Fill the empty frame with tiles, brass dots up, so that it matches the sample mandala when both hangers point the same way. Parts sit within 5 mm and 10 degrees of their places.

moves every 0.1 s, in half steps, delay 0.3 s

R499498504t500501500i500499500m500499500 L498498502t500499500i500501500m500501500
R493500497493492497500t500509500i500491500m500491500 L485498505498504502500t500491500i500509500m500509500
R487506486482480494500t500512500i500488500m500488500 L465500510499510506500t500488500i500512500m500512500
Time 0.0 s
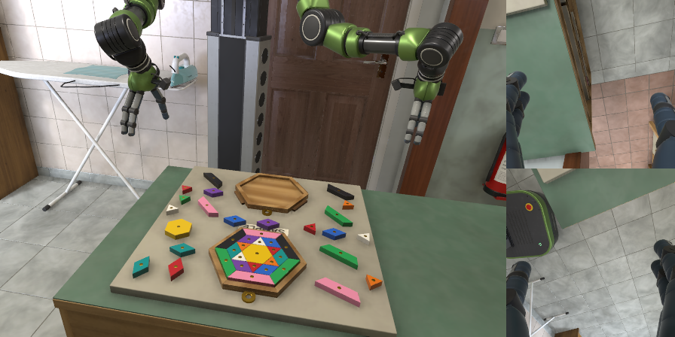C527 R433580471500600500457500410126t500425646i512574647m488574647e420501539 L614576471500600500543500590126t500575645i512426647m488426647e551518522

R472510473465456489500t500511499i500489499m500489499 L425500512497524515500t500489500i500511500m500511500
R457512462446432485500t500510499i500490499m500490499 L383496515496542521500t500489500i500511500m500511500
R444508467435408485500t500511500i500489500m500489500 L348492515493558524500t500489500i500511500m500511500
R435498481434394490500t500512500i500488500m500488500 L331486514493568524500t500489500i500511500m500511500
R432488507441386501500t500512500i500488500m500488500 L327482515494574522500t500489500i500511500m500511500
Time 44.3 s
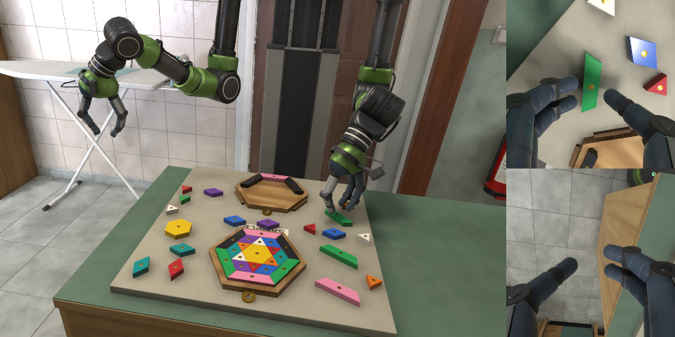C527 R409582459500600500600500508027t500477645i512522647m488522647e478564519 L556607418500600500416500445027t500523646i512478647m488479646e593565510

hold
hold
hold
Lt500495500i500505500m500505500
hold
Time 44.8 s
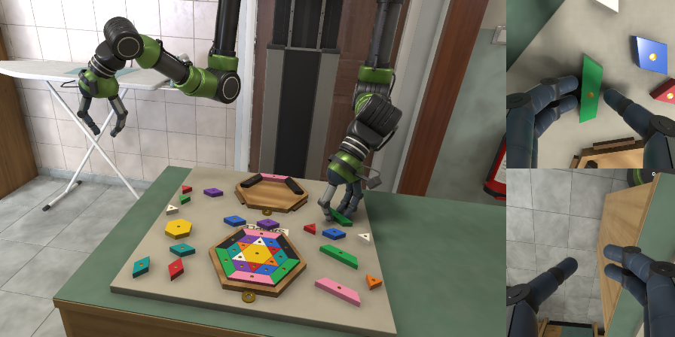C527 R409582459500600500600500508027t500477645i512522647m488522647e478564519 L555610418500600500416500445027t500523646i512478647m488479646e593565510

Lt500495500i500505500
Lt500495500i500505500m500505500
Lt500495500i500505500m500505500
Lt500498499i500502499m500501499
Lt500495497i500504498m500503498
Lt500493497i500505498m500504498
L502494502i500505498
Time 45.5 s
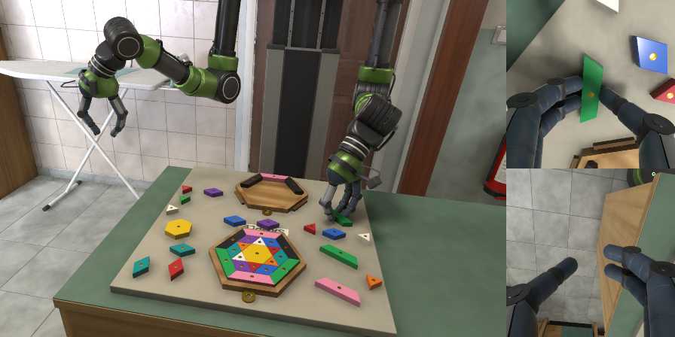C527 R409582459500600500600500508027t500477645i512522647m488522647e478564519 L555610418500600500416500445016t500517646i512484647m488484647e593565510

L502486502m500505499
L502474502
L500462502
L495460505500508500500
L482468512500524498500
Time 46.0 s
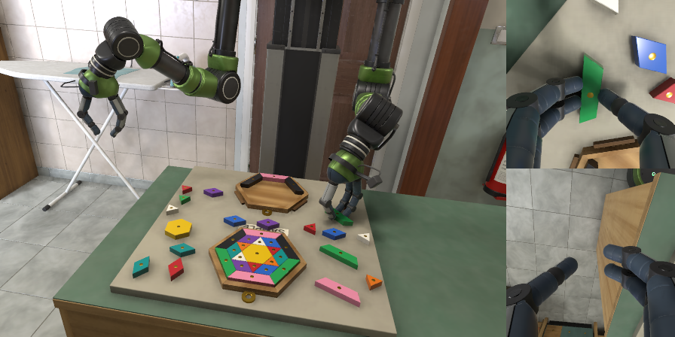C527 R409582459500600500600500508027t500477645i512522647m488522647e478564519 L556609418500600500416500445015t500516645i512484647m488484647e593565510

L464478524497550495500
L443484537496580489500
L425488549495604485500
L415492553496618482500
L414498556500620482500
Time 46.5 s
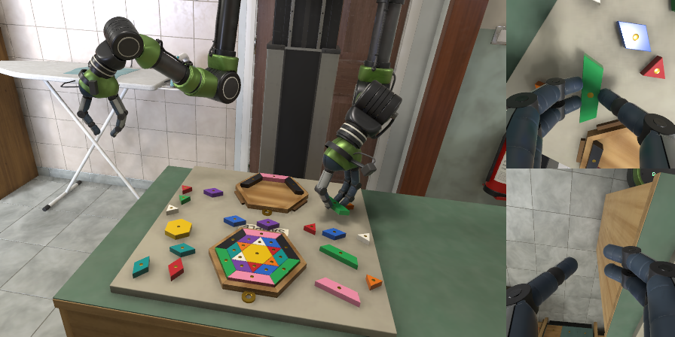C527 R410582459500600500600500508027t500477645i512522647m488522647e478564519 L551603421503600498406502466015t500516645i512484647m488484647e593565508

L417502553502616481500
L428504546504598483500
L446506536505574487500
L466506524504548491500
hold
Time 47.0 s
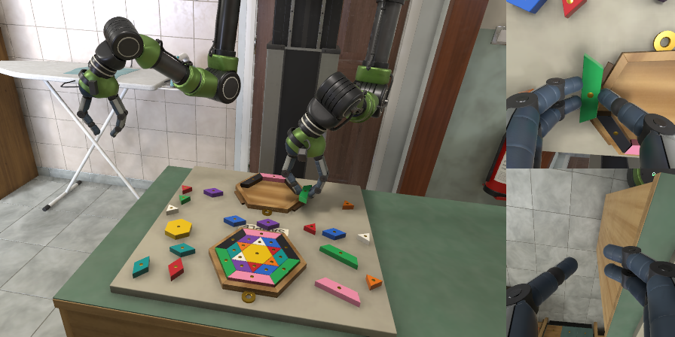C527 R409582459500600500600500508027t500477645i512522647m488522647e478564519 L534603431512599490411515543015t500516645i512484647m488484647e587564501

hold
hold
hold
L503508503500500502500
L505516503
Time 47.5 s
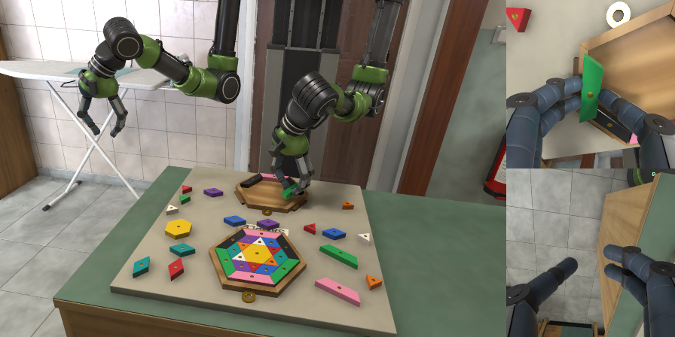C527 R409582459500600500600500508027t500477645i512522647m488522647e478564519 L530603434514598489423518561015t500516645i512484647m488484647e584563498

L503520505
L499518506
L499512504
L498510502
hold
L500502502500502500500
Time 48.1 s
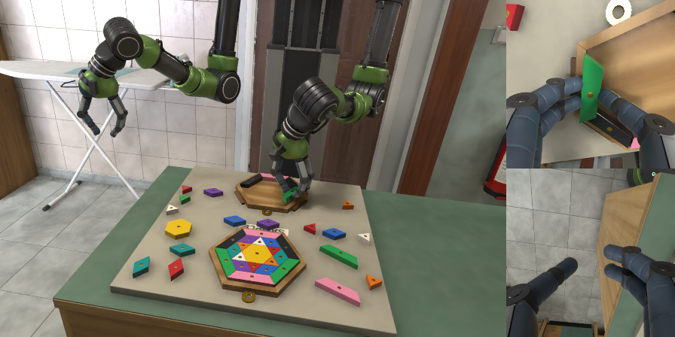C527 R409582459500600500600500508027t500477645i512522647m488522647e478564519 L530607434513599490423517561015t500516645i512484647m488484647e585563499

hold
hold
hold
L502500502t500497499i500503499m500503499
L502502502t500501500i500501500m500501500
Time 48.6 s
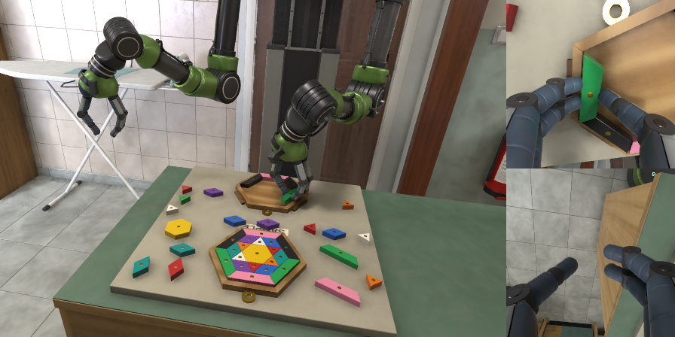C527 R409582459500600500600500508027t500477645i512522647m488522647e478564519 L530608434513599489423517562015t500516645i512484647m488484647e585563499

Lt500502500i500498500m500498500
L502502502t500502500i500497500m500497500
L504500501t500503500i500496500m500496500
L506500499t500503500i500496500m500496500
L509498496t500503500
L511498494
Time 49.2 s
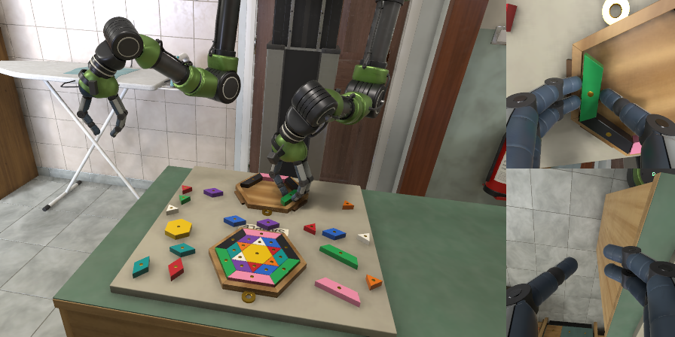C527 R409582459500600500600500508027t500477645i512522647m488522647e478564519 L530608434513599489423517562021t500519645i512481647m488481647e585563499

L509498494
L507498496
L504494499
L502486502
L501476504
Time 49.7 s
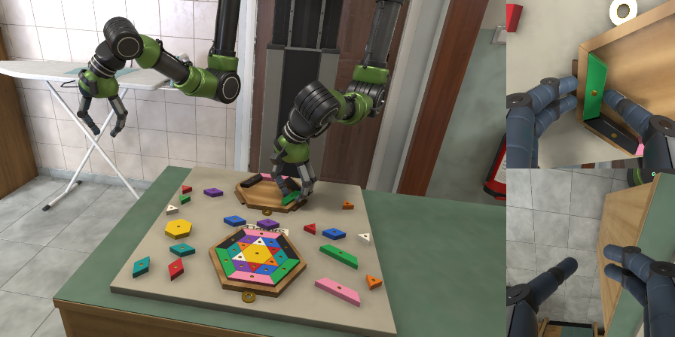C527 R409582459500600500600500508027t500477645i512522647m488522647e478564519 L531608433513599489423517562027t500522645i512478647m488478647e585563499

L502470500500496500500
L507472486498484502500
L517480464497466507500
L530486430496436511500
L542488401496408517500
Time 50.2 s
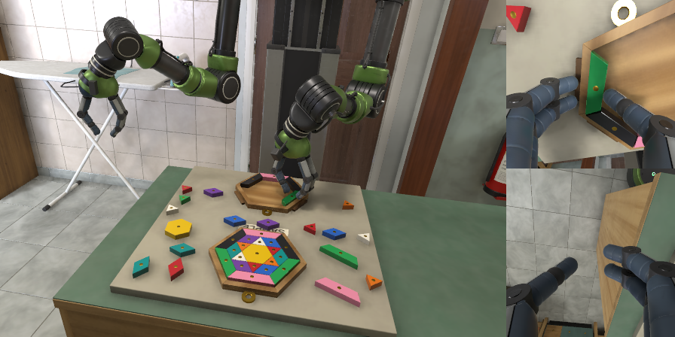C527 R409582459500600500600500508027t500477645i512522647m488522647e478564519 L531604433513599490422517560027t500522645i512478647m488478647e585563498

L550490381496390519500
L554492372496382519500
L556498369498380517500
L556504369499380515500
L552510374501382514500
